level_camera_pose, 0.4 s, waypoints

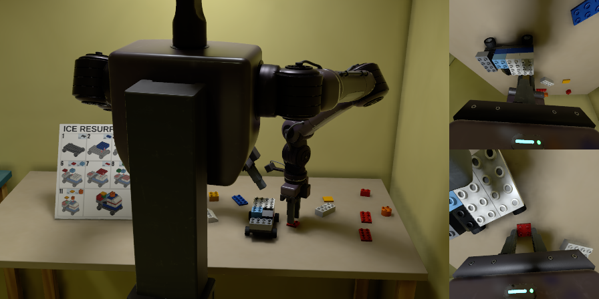R 211 824 1550, 0 100 0, 48 0 88, 29. L 113 727 1572, 54 82 -18, 32 0 95, 0. Base. Camera 852, 0 36 93, 100 0 0
R553706637500600500548500588029 L528682643554582482532500595000 B500500500

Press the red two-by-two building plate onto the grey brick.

R553709638500600500549500587000
